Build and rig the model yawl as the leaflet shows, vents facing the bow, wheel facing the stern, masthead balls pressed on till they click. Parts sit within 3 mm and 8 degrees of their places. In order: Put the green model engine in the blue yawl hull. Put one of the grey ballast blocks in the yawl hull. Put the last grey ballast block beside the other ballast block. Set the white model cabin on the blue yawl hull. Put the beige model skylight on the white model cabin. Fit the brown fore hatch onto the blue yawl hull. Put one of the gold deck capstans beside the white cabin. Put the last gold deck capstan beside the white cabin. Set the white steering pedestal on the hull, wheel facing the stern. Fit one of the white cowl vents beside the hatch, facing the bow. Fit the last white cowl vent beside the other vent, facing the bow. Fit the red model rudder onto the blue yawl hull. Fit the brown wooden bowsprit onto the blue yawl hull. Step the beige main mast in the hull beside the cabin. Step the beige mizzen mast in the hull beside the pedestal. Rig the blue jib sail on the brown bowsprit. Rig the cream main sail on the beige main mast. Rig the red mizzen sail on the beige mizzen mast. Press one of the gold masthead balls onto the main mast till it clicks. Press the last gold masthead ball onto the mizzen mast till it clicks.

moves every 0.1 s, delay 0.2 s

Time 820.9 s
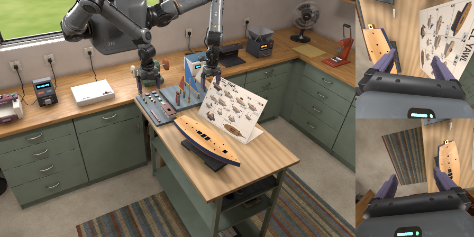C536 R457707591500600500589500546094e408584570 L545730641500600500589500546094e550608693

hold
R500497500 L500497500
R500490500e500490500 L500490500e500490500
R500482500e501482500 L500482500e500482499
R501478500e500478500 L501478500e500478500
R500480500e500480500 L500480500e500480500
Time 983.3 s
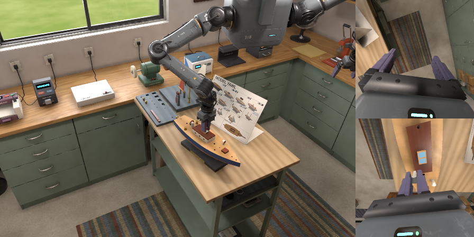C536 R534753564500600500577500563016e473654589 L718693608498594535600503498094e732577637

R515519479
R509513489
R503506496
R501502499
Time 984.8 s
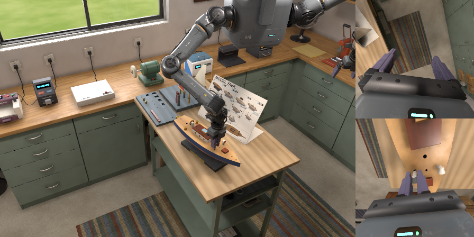C536 R546767547499600500578501562016e487666579 L718693608498594535600503498094e732577638

R500505501
R500505501
hold
hold
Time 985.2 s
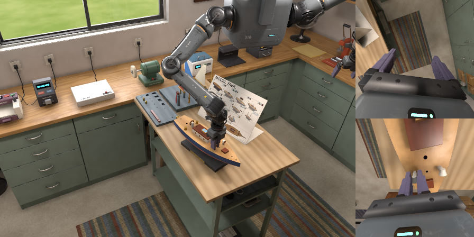C536 R546769547499600500578501562016e488667579 L718693608498594535600503498094e732577638

hold
R500502500
R500504500
R500504500
R500503500500500501517
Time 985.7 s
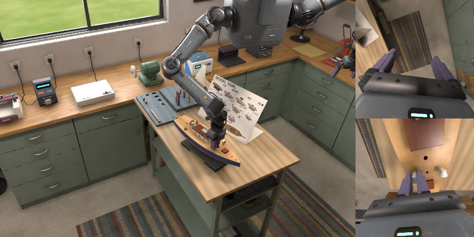C536 R546770547499600500578501562016e488667579 L718693608498594535600503498094e732577638

R500502500
R500501500500500500500
hold
hold
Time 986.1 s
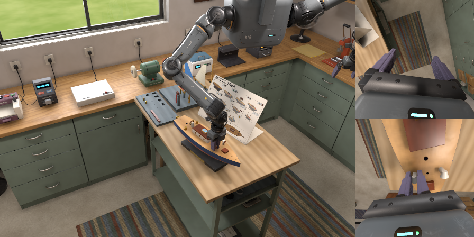C536 R546771547498600500578501562016e489668579 L718693608498594535600503498094e732577638

hold
R500499500
R500494500
R499488500
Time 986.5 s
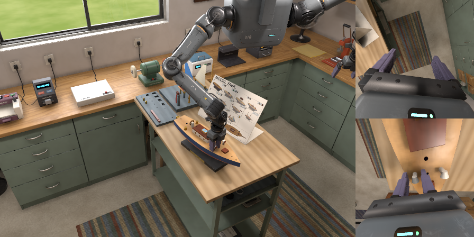C536 R546771547499600500578501562033e489668579 L718693608498594535600503498094e732577638

R498480503
R497475510500500500495e488486501
R491477524500501500500
R486483539500502500500
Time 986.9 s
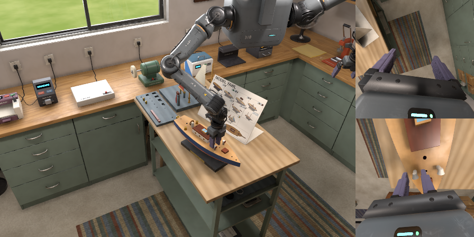C536 R545766548499600500578501562033e487666580 L718693608498594535600503498094e732577638

R483487547500503500500
R483489548500503499500
R482491548500503499500
R482494548500503500500
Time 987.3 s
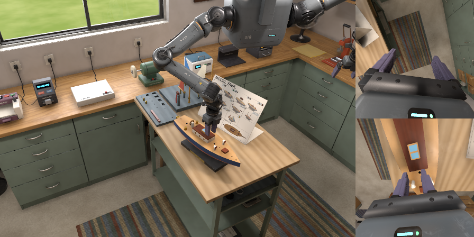C536 R539757565499600499580502559033e477659586 L718693608498594535600503498094e732577638

R482497548500503500500
R482499548500503499500
R481502549500503499500
R482505548500502499500
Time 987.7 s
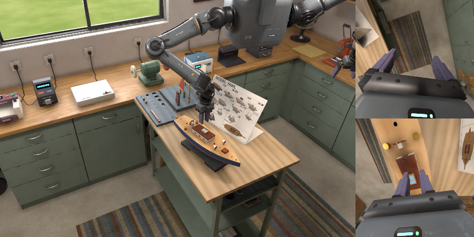C536 R533754584499600499583502556028e467650598 L718693607498594535600503498094e732577638

R483507548500502499500
R483507548500503499500
R483507548
R482507547499502500500
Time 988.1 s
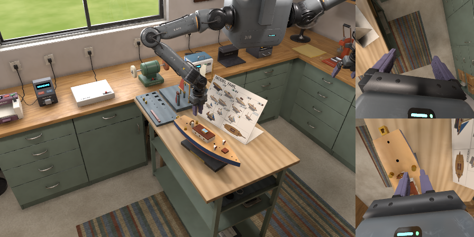C536 R524757608500600499585500552028e461640608 L718693608498594535600503498094e732577638

R482507547499503500500
R482506548
R483505547499502499500
R483505547499502499500
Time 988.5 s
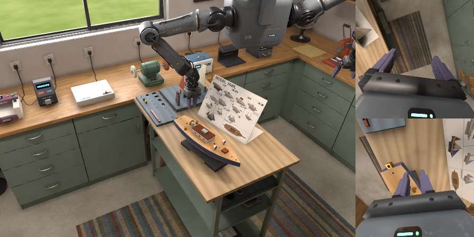C536 R517759627500600499587501550028e459636613 L718693608498594535600503498094e732577638

R482505547499502500500
R483504548499503500500e503521510
R483503549e504522511
R483503547e504520516
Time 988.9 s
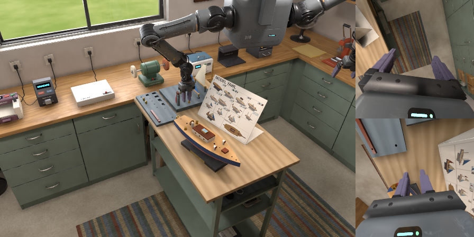C536 R508762652501600498588500547028e459641618 L718693607498594535600503498094e732577638

R482502549
R483502548
R484502545
R486501539
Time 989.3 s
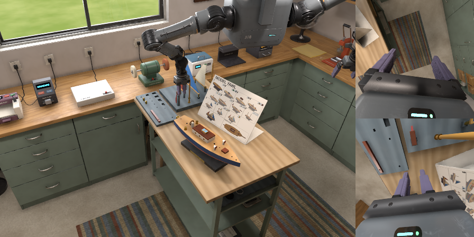C536 R501763673501600498589500546028e461650625 L718693608498594535600503498094e732577637

R490501528
R495502517
R498502507
hold
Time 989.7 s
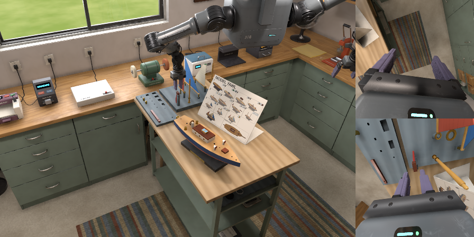C536 R496763688501600497589500546028e464657633 L718693608498594535600503498094e732577638

hold
hold
hold
R500505500501500501500
R499512500502499501500
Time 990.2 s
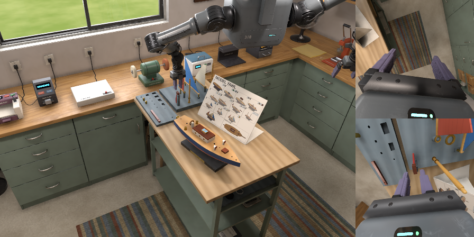C536 R495764689501600497589500546028e464658634 L718693608498594535600503498094e732577638

R500520500
R500523501
R500519501
R500513499
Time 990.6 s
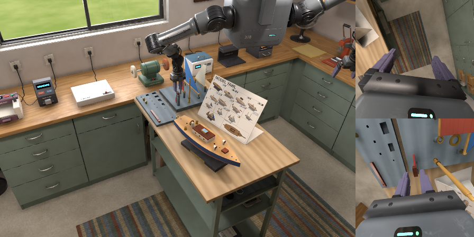C536 R495769689500600499589500546028e465660634 L718693607498594535600503498094e732577638

hold
R500501500
hold
R500500501500500500472
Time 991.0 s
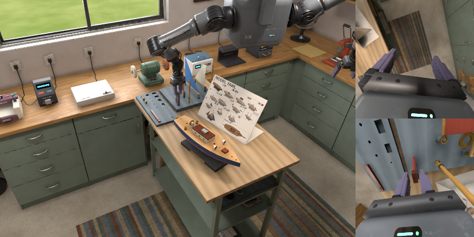C536 R495775689500600499589500546028e467663635 L718693608498594535600503498094e732577638

hold
R500500500
hold
hold
hold
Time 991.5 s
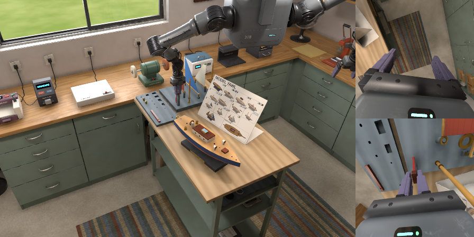C536 R495775689500600499589500546012e467663635 L718693608498594535600503498094e732577638

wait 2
R500494500
R500487500
R500481500e495492494
R499477500
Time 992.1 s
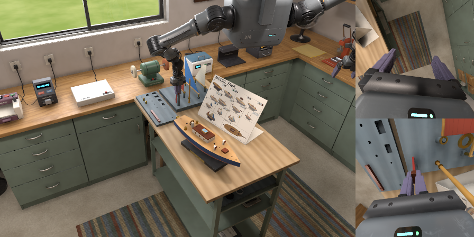C536 R495774689500600499589500546011e466662635 L718693608498594535600503498094e732577638

R494473502
R488470502500499500500
R484474485500496500500
R485480466500493500500
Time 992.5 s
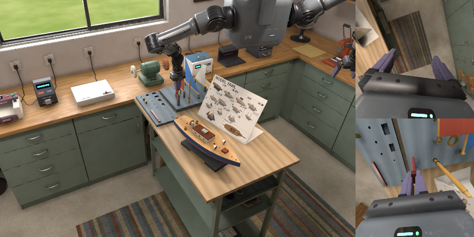C536 R494764690500600499589500546011e464657634 L718693607498594535600503498094e732577638

R494489453500492500500
R504496450500493500500
R510501450500495500500
R511505450500495499500
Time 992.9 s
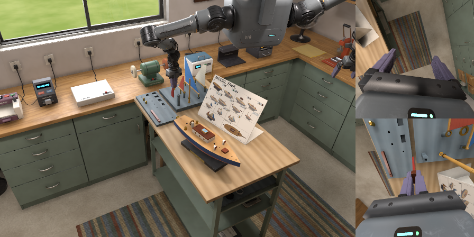C536 R489755680499600500585501553011e459643624 L718693607498594535600503498094e732577638

R509508450500496499500
R507509449501496500500
R505510450501497500500
R502511450500497500500
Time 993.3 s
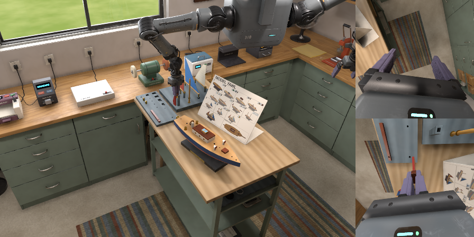C536 R493756658500600499580500560011e458632617 L718693608498594535600503498094e732577638

R499511455
R497511460
R498510472
R498507484
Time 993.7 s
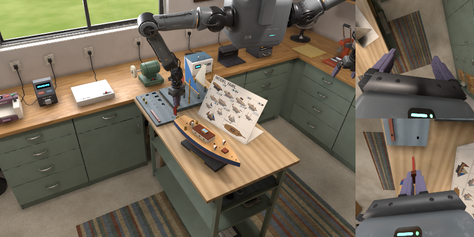C536 R494761636500600500577501564011e458626614 L718693608498594535600503498094e732577638

R499504493
hold
hold
hold
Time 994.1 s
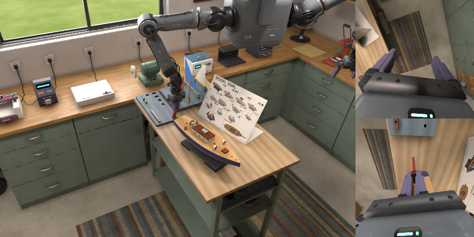C536 R493765625500600500577500564011e458627613 L718693608498594535600503498094e732577638

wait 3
R503502498
R505504495
R505505494
R504505495
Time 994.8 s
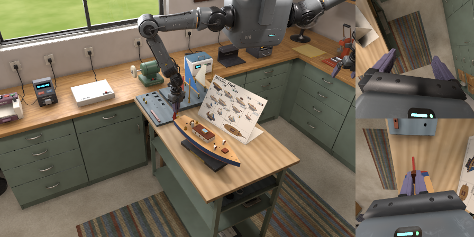C536 R494765624500600500577500564011e458627613 L718693608498594535600503498094e732577638

R503505497
R502505499
R500505500
R499505500
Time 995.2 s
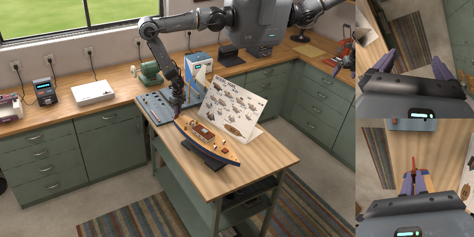C536 R495768622500600500577500564011e459630613 L718693608498594535600503498094e732577638

hold
hold
hold
R500503500
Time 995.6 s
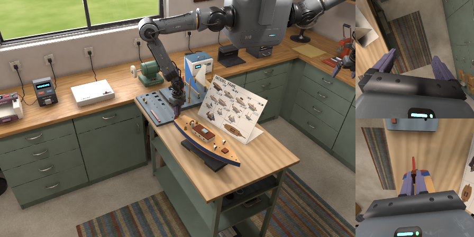C536 R495769622500600500577500564011e459632613 L718693608498594535600503498094e732577638

R500507500
R500508500
R500507500500500500517
hold
hold
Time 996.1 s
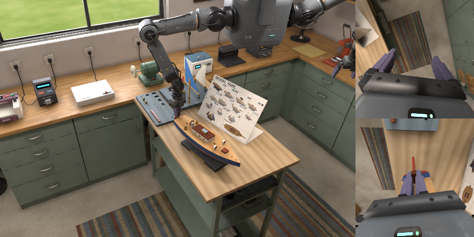C536 R495771622500600500577500564011e459634613 L718693608498594535600503498094e732577638

hold
hold
hold
R500499500
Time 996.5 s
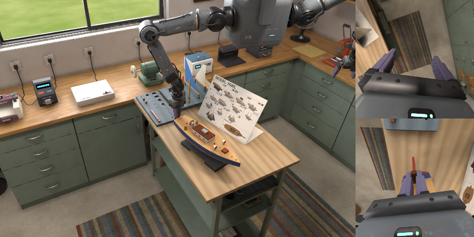C536 R495772622500600500577500564021e459635613 L718693608498594535600503498094e732577638

R500494500
R499488501
R493484507500501500500
R485485515
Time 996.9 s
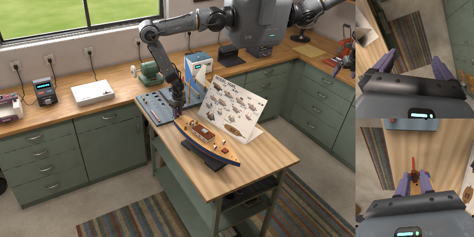C536 R495771622500600500577500564028e459634613 L718693608498594535600503498094e732577638

R474494526500503500500
R466503534500505500500
R462509537500506500500
R462514536500507500500
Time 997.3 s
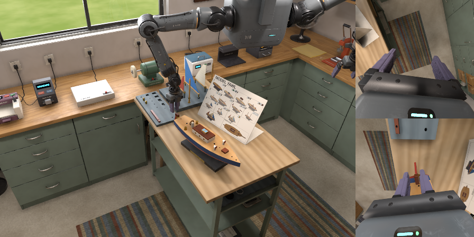C536 R489766629500600500579500562028e458628613 L718693607498594535600503498094e732577638

R464520534500507500500
R466525534500508500500
R467527534500507500500
R468526534500505500500e506536513
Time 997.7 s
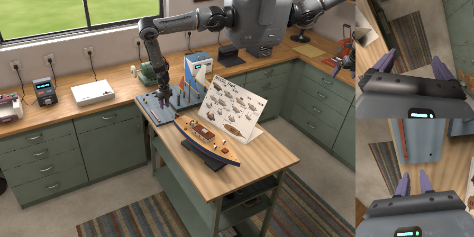C536 R474771643500600500584500554028e458634616 L718693608498594535600503498094e732577638

R470523532500503501500e508535513
R474520528
R482515522
R489509513
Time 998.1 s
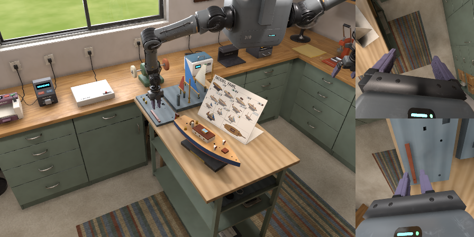C536 R458784660500600500589500546028e461649621 L718693608498594535600503498094e732577638

R495504505
hold
hold
R499506499
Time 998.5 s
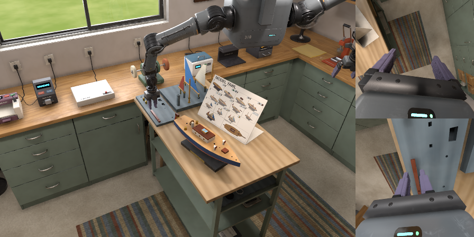C536 R453788666500600500589500546028e463656626 L718693608498594535600503498094e732577638

R499512499
R501520500
R500524501
R501520501
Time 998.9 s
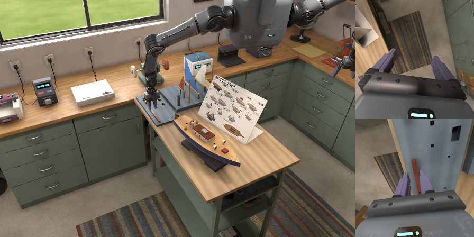C536 R452791666499600500589500546028e464659627 L718693608498594535600503498094e732577638

R500512500
R499506499
hold
hold
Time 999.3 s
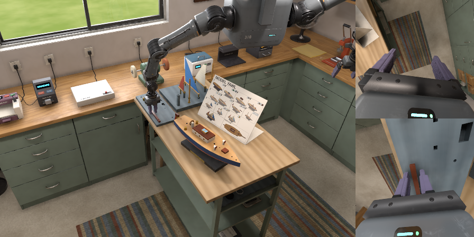C536 R453799666500600500589500546028e468666630 L718693608498594535600503498094e732577638

R501500500500500500472
hold
hold
hold
hold
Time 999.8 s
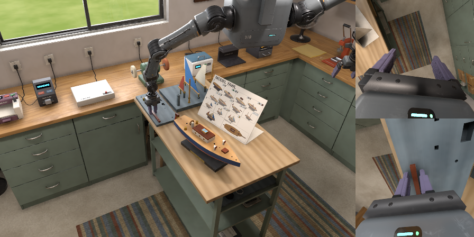C536 R453800666499600500589500546028e468666630 L718693608498594535600503498094e732577638

hold
hold
hold
R500493500
R500486500
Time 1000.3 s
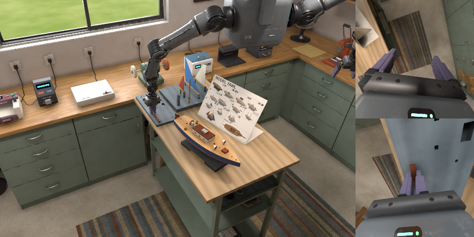C536 R453800666499600500589500546012e468666630 L718693608498594535600503498094e732577638

R499476500
R501469497
R507466483
R516468468500499499500
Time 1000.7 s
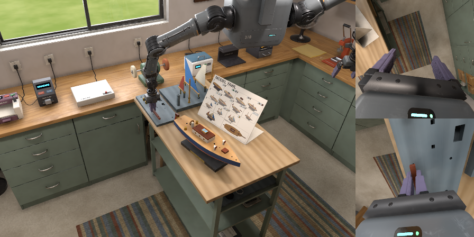C536 R453794666499600500589501546012e465661628 L718693608498594535600503498094e732577638

R521471461500498499500
R523473461500497500500
R526475461500497500500
R527476460500498499500
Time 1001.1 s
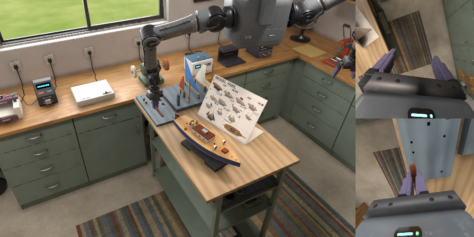C536 R460778653499600500588501548012e460643619 L718693608498594535600503498094e732577638

R528476460500498499500
R529477461
R531479462500498500500
R532481462500498500500
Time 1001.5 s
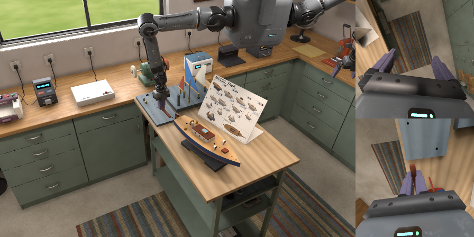C536 R472767635500600500586500551012e458627614 L718693608498594535600503498094e732577638

R533482462500498499500
R534483462500498499500e500490504
R535484463500498500500e500497502
R536485463
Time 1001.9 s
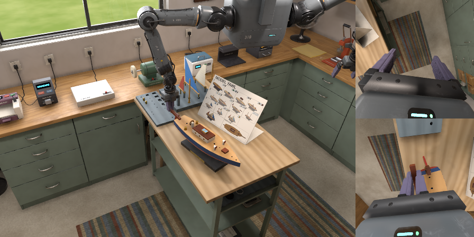C536 R486759618500600500584500554012e459618613 L718693607498594535600503498094e732577637

R537488463500499500500
R538490462500498500500
R539491463500498500500
R538493464500498500500
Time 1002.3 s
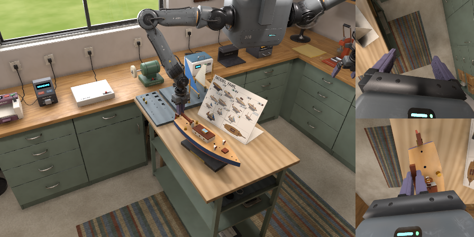C536 R502752601500600500583500556012e459619613 L718693608498594535600503498094e732577637

R538496463500498500500
R539498463501498500500
R539499463501498500500
R539501464500498501500
